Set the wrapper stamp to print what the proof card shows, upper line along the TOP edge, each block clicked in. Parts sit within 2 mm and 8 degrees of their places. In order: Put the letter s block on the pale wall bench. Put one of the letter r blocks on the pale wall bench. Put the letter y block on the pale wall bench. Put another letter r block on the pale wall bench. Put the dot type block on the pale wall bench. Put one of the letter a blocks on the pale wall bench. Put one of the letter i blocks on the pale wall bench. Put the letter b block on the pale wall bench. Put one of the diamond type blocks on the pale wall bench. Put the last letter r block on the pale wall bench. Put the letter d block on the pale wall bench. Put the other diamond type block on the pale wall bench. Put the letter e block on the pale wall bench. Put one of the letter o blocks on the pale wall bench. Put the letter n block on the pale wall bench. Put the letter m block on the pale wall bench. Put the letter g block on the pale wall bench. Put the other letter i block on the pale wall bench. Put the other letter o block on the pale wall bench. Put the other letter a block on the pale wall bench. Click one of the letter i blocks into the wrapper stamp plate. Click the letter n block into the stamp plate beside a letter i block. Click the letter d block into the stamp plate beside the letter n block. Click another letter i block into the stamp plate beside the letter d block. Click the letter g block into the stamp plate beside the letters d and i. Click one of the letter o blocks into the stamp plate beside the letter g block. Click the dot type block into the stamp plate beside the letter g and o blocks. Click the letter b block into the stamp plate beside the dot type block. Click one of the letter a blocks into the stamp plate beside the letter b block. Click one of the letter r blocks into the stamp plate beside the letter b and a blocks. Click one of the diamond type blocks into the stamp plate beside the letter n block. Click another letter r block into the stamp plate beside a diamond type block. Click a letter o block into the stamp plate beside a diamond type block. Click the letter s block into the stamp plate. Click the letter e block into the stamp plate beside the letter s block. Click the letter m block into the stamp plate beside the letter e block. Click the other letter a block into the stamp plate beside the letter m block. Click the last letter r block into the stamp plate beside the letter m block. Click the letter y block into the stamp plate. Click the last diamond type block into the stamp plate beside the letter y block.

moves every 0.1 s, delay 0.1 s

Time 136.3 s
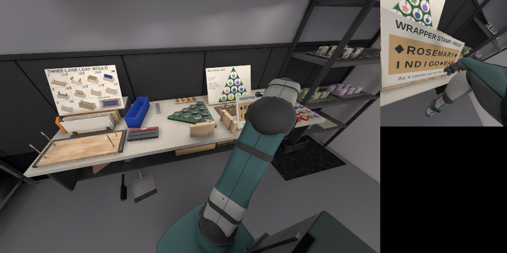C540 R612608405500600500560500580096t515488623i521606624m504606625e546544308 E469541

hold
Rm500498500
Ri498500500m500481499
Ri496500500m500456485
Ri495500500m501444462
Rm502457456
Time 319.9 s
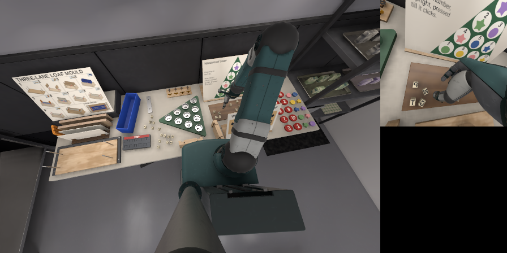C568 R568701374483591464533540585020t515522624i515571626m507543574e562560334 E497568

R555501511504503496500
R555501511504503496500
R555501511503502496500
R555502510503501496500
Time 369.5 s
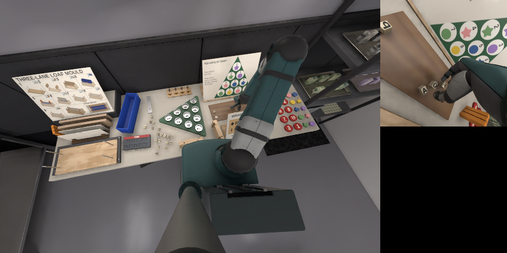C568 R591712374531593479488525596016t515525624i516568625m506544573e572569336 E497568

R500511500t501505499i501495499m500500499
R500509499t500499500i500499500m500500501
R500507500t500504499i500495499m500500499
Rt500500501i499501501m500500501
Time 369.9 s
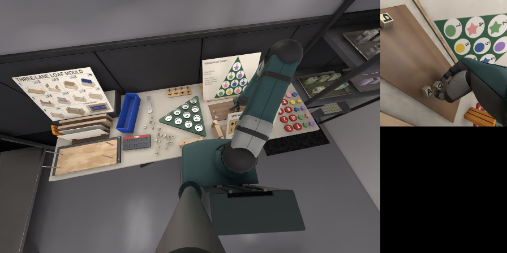C568 R591716374531593479488525596013t515526624i516566625m506544574e573573338 E497568

Rt500501500i500498500
Rt500497501i500502501
Rt500499500i500501500
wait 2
Rt500505500i500495500
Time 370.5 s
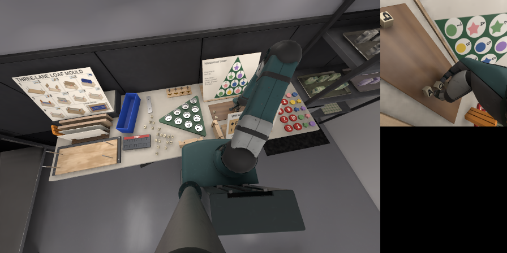C568 R591716374531593479488525596014t515526624i516567626m506544574e573573338 E497568

Rt500504500
Rt500504500i500494500
Rt500504500i500494500
Rt500501500i500498499
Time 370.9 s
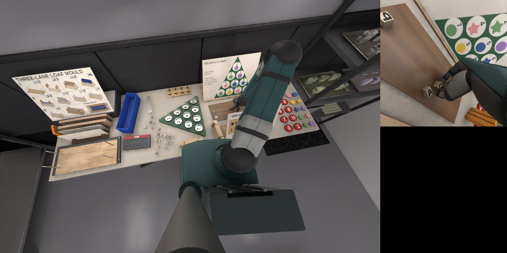C568 R591716374531593480488525596008t515530624i515562626m506544574e573573338 E497568

Rt500503499i500496498m500500499
R500501500t500507498i501492497m500500497
Rt501510497i502490497
R500494500m500500497
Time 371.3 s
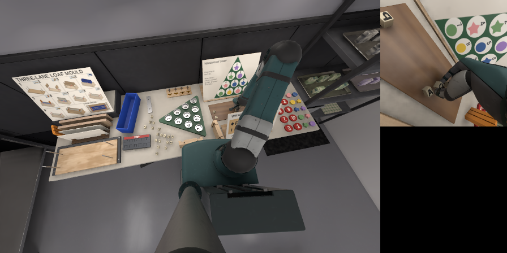C568 R591716374531593479488525596006t515531624i516560625m506544572e573573338 E497568

R500483500m500500497
R492475498500501501500m500500497
R479472494499502504500i501490497m500500497
R465477492498503506500m500500497
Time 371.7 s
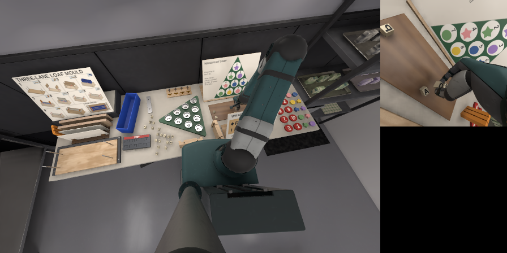C568 R586706373528594479489525596006t515531624i516560625m506544569e569565334 E497568

R454486489498503507500
R449492488498503507500m500500497
R447495487497502507500
R445497487497502507500t501509498m500500497
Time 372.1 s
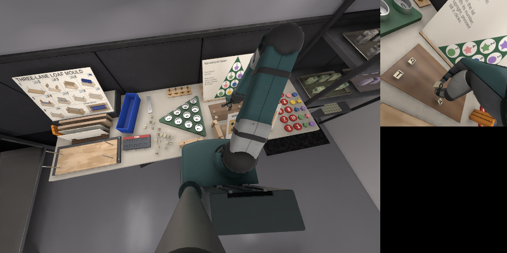C568 R566702368518595475490527596006t515531624i516560625m506544566e558558333 E497568

R444497487497501507500
R444497488497501506500
R444497487496500506500m500501498
R444497487496499505500
